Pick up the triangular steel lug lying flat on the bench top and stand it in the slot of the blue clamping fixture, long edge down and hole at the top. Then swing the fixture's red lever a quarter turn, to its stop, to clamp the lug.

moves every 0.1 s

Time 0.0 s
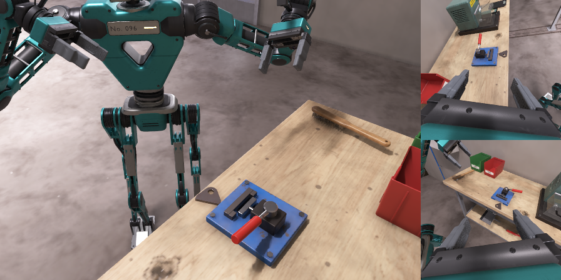C539 R431580424582552477491473404094e345612440 L541595440469560426429538560094e560619527

hold
L499507500
L497518499
L495531496
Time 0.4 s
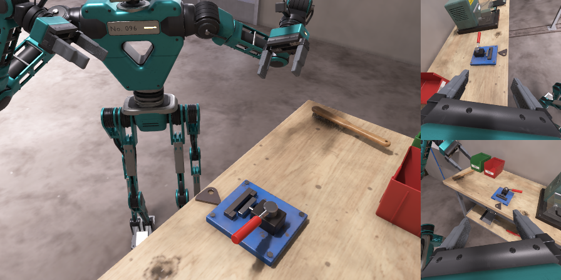C539 R431580424582552477491473404094e345612440 L540600440469560426429538560094e558622528

L492540494
L489545490
L487547485500500500474
L484543479
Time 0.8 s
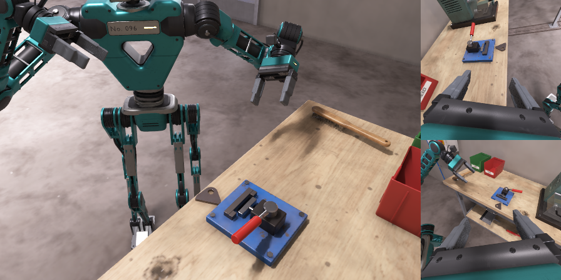C539 R431580424582552477491473404094e345612440 L535620434469560426429537560081e550631533

L481538473
L479528471502504500500
L480518472504510499500
L481511475505514499500
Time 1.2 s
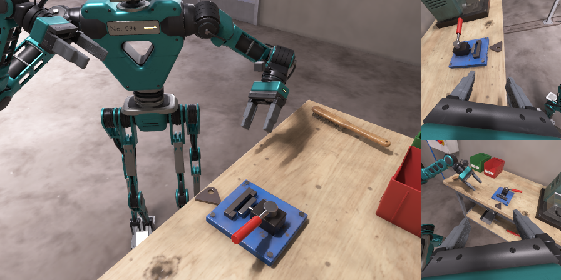C539 R431580424582552477491473404094e345612440 L526631422462563432436535568068e553629527

L483506478506515499500
L484502479507516499500
L486500480507516499500
L487499481506515499500
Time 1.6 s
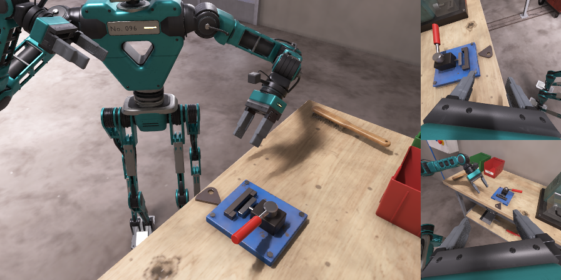C539 R431580424582552477491473404094e345612440 L519633413449570449455528585068e562618511

L488498481506514500500e499497458
L488497480506514500500e491507454
L486497479506515499500e485509450
L485496478506516499500e482505448
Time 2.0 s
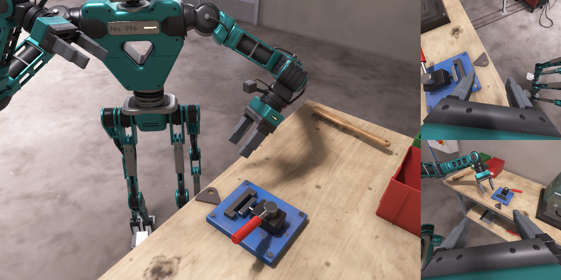C539 R431580424582553477491473404094e345612440 L513632406441573466473521594068e559619491

L484496478506517499500
L484497478506516499500
L485498478506516499500
L486499479507516499500
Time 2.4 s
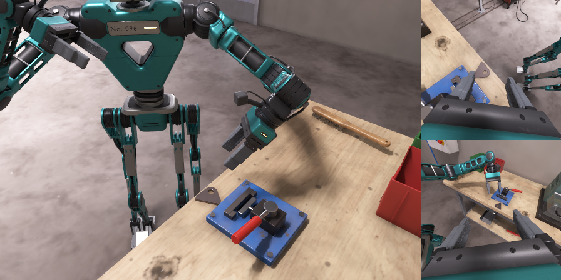C539 R431580424582552477491473404094e345612440 L506631395436576492501511599068e549617469

L486501481507517499500
L486505483506516499500
L486511485505513499500e474483469
L488516488504510499500
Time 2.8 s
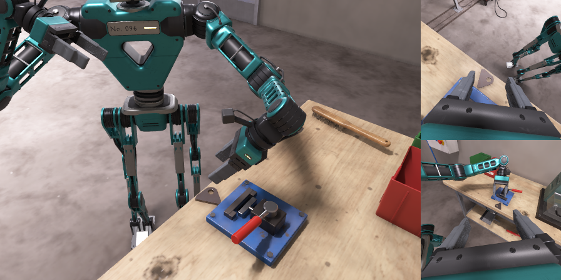C539 R431580424582552477491473404094e345612440 L500633388437577512522502598068e536610453

L492517494502506499500
L495515498
L498509500
L499503500
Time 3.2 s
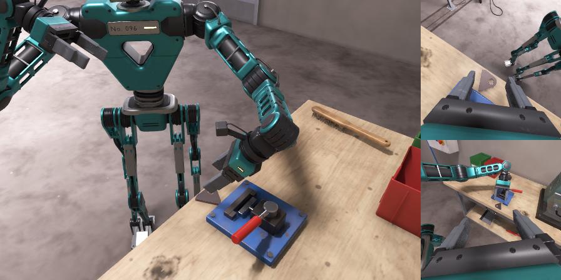C539 R431580424582552477491473404094e345612440 L497639387439577517527500596068e532610450

hold
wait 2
L500501500
hold
L500500500
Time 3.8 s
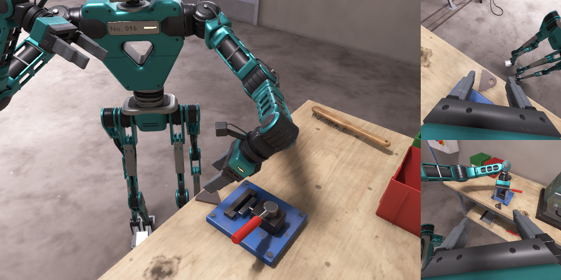C539 R431580424582552477491473404094e345612440 L497639387439577517527500596068e532610450

hold
hold
L497509501
L493519501
L492526502
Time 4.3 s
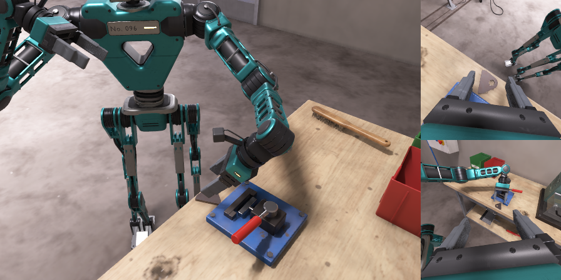C539 R431580424582552477491473404094e345612440 L495645387438577517527500596068e532612450

L494526501
L496523501
L498517501
L499509500
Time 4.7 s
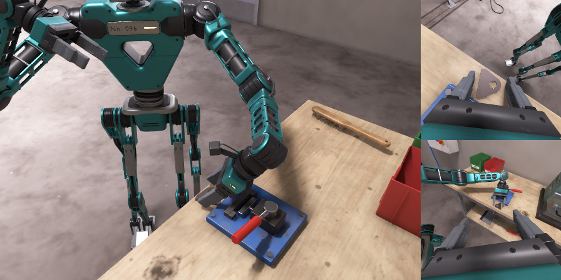C539 R431580424582552477491473404094e345612440 L494653388438577517527500596068e530616452

L500502500
hold
L500500500500500500460
L500500500500500500460
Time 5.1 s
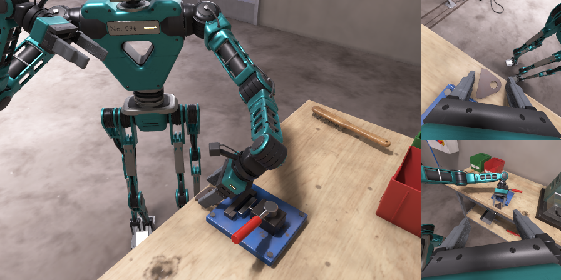C539 R431580424582552477491473404094e345612440 L494654388438577517527500596068e530617452

L500500500500501500460
L500500500500500500460
L500500500500500500460
L500500500500500500490
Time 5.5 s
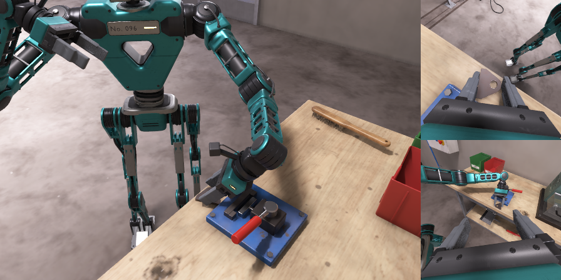C539 R431580424582552477491473404094e345612440 L494654388439577517527500596049e530617452

L500500500500500500490
L500500500500500500490
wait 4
L500488500
L500475500
L500462499500497500500
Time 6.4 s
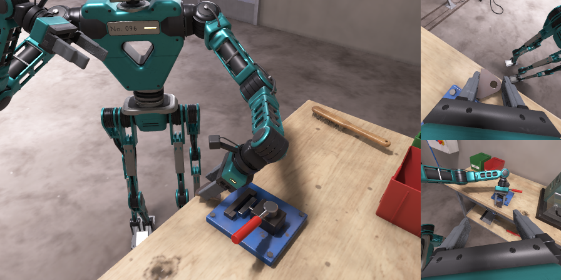C539 R431580424582552478491473404094e345612440 L494647388439577517527500596049e531615451

L500457499500493500500
L501459498500488500500e513490504
L503465496500484501500e514492506
L506468494500482501500e513494507
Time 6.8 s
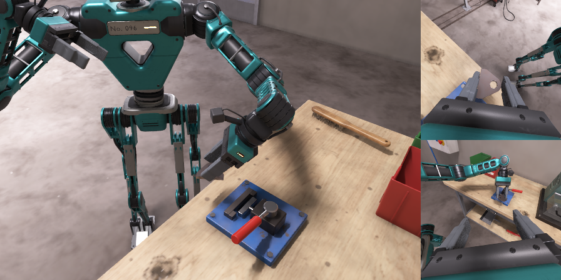C539 R431580424582552478491473404094e345612440 L495630386436577504507500600049e536611453

L509471491500482500500e511493506
L513473489500482500500
L517476486500481501500
L522483484500481501500
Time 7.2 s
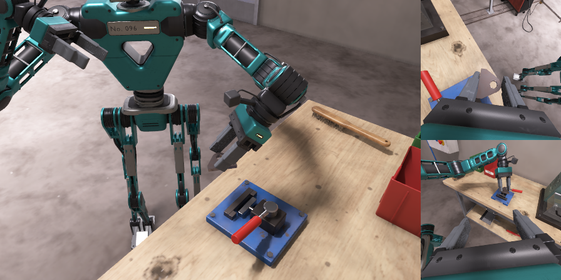C539 R431580424582552477491473404094e345612440 L501619381437577486478500598049e540608455

L525489483500482500500
L527493481500482500500
L528498481500481500500
L528502481500481500500
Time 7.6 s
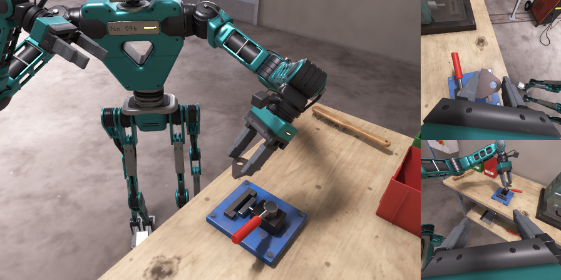C539 R431580424582552477491473404094e345612440 L513617373444577470452499588049e542605456

L528505481499481499500
L527508482499481499500
L525514485500482500500
L519521488500485500500
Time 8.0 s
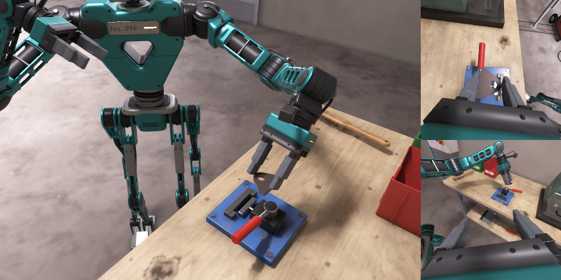C539 R431580424582552477491473404094e345612440 L524622365454577456430500571049e544606457

L513527492500488500500
L506525496500493500500
L502518499
L500509500
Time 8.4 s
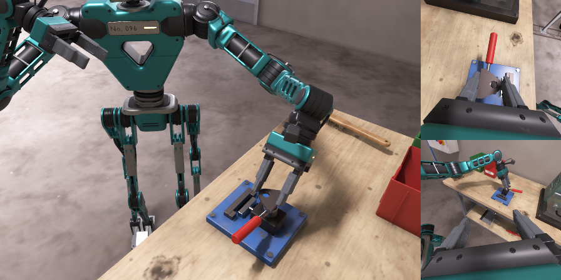C539 R431580424582552477491473404094e345612440 L527631363458577452424500565049e544610460

hold
hold
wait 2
L499503500
L499507501
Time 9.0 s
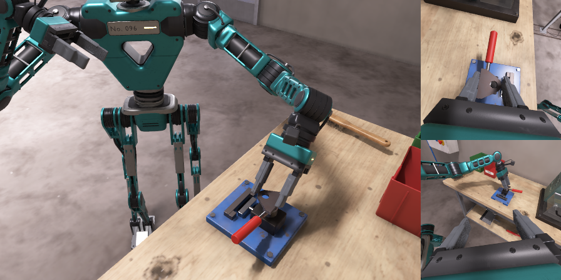C539 R431580424582552477491473404094e345612440 L526633363458577452424500565049e544611460

L500507501
L500504500
L500502500
L500503500500500500513
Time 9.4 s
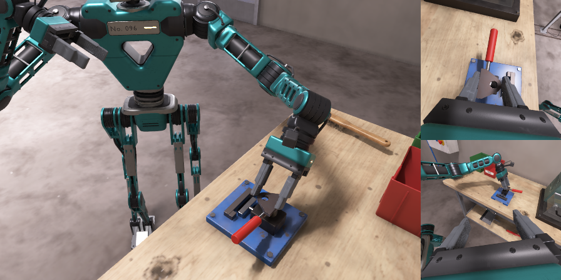C539 R431580424582552477491473404094e345612440 L527634364458577451424500565049e544612461

hold
hold
hold
hold
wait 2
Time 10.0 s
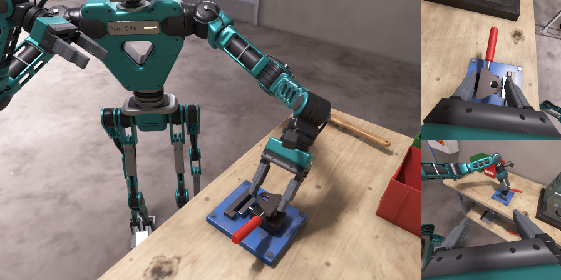C539 R431580424582552477491473404094e345612440 L527635364458577452424500565062e544612461

L499499501496501495504
L500498501493501491500
L501497503491501488500
L502497504489502487500e513503517
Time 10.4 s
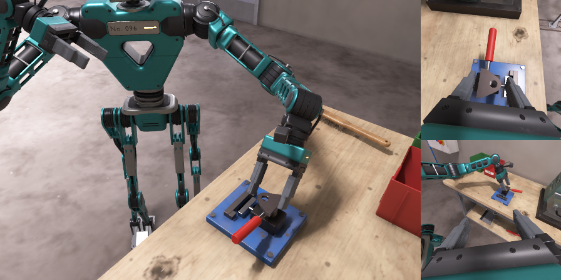C539 R431580424582552477491473404094e345612440 L527634364465577447425511566066e547614464

L503498506489503486500
L503498508489503486500
L503498508489502487500
L503499509489502487500
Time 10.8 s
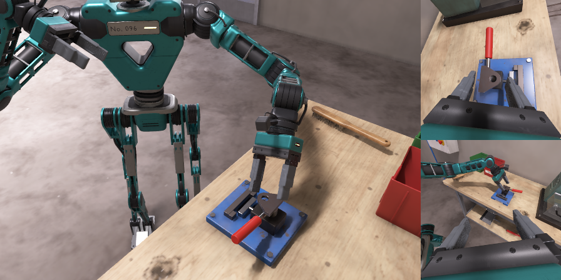C539 R431580424582552478491473404094e345612440 L528633367480572433434541563066e552615473

L503499509489502486500
L503499509489502486500
L503499509490502487500
L503500508490503487500
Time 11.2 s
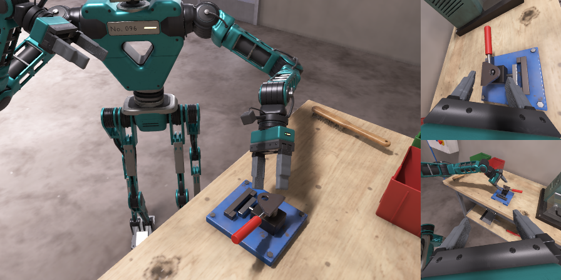C539 R431580424582552478491473404094e345612440 L529632371492563422447563556066e557616481

L503500507489503486500
L502500506489502486473
L502500503489502487500
L501501501489502487500
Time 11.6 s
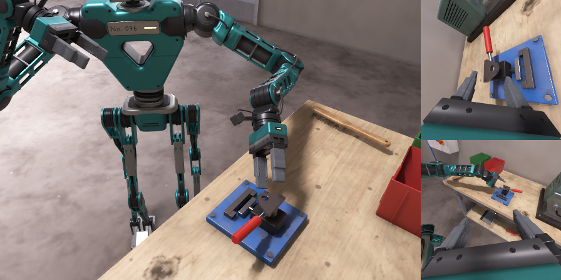C539 R431580424582552478491473404094e345612440 L530632374500549413464581546055e559617488

L500501498489502486500
L498501495489502486500
L497501492489502486500e494512501
L496502490489502487500
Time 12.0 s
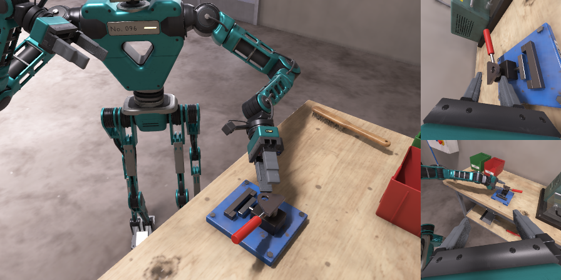C539 R431580424582552477491473404094e345612440 L530633372506533406484593532039e557622490

L495502488490502488500
L494502487492502490500
L496501492496501494500
L499500498499500498500
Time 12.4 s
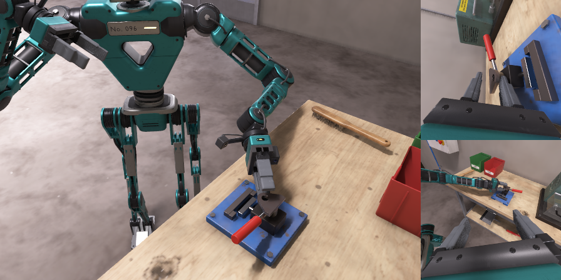C539 R431580424582552477491473404094e345612440 L527633367507521403498598521039e552628488

L501500500
hold
hold
hold
L500500500500500500461
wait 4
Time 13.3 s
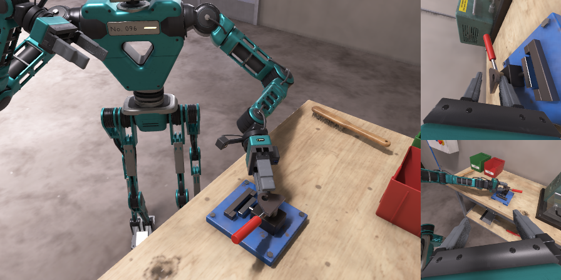C539 R431580424582552477491473404094e345612440 L528633367508521403499598521039e552628488

hold
hold
hold
hold
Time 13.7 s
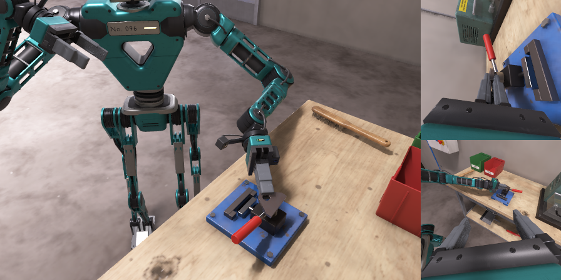C539 R431580424582552477491473404094e345612440 L528634367508521403499598521008e552628488

hold
hold
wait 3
L500493501502500504500
L499488503505499508500
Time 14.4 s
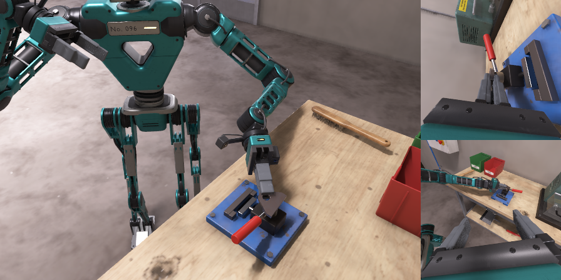C539 R431580424582552478491473404094e345612440 L528633367507523403496597522008e553627488

L499488503508499511500
L498492503510499513500
L499493503510499515500
L498493503510498515500
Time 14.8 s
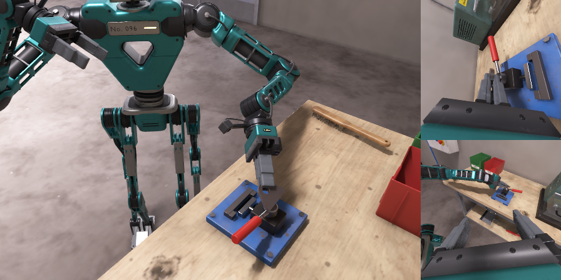C539 R431580424582552477491473404094e345612440 L527629369503537407477591536008e556621485

L497493503511498515500e504486493
L496494504511499515500
L495495505511499515500
L493497505511498515500
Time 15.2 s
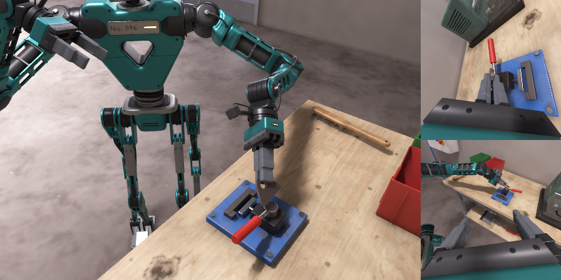C539 R431580424582552477491473404094e345612440 L525626370495552415457576549008e557616482

L491499505510498515500
L491502505510499516500
L491505505511499516500
L491506504511498515500
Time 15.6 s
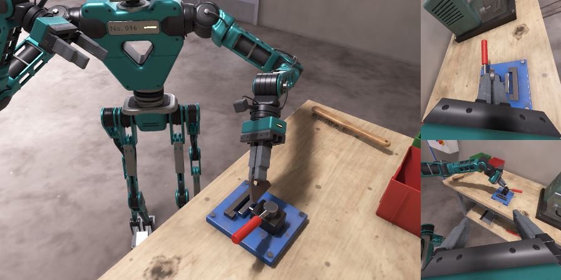C539 R431580424582552477491473404094e345612440 L521627373483563425440554559008e556615479

L492507504510498515500
L493508504510499515500
L495509503511499515500
L496508503511498515500
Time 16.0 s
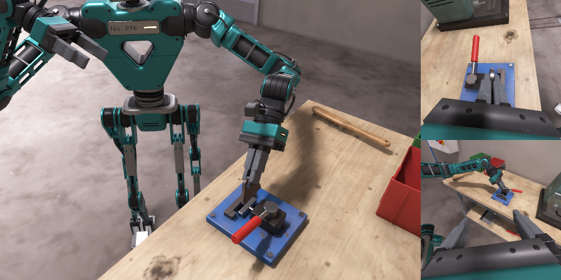C539 R431580424582552477491473404094e345612440 L518631374469570435429529565008e554617477

L496509503511498515500
L496510502510499514500
L497511501508499511500
L499511501505499507500
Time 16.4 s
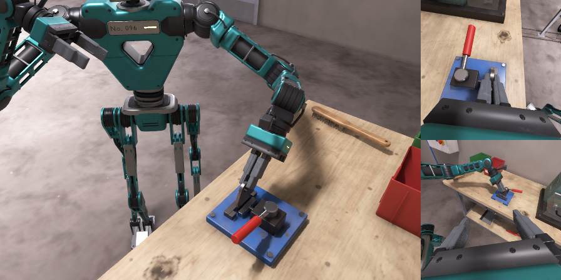C539 R431580424582552477491473404094e345612440 L517635375456571445424504565008e552618475

L500507501
L500503500500500501500
hold
hold
